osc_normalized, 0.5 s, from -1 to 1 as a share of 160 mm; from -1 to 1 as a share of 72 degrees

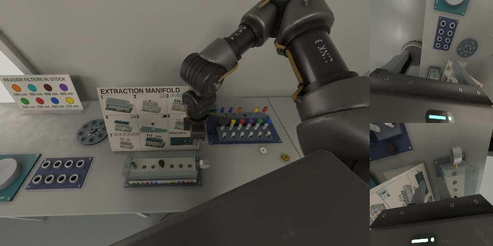R 383 -173 148, 0 -1 -100, -94 34 0, 30. L 420 419 380, -1 0 -100, 92 -39 0, 110. Base. Head -21 52. Camera 121 -27 626, 57 -22 -79, -36 -93 0

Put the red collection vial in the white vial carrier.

[0.037, -0.744, -0.001, 0.000, 0.000, 0.000, 0.45, 0.000, 0.000, 0.000, 0.000, 0.000, 0.000, -1.00, 0.000, 0.000, 0.000, 0.000, 0.000]
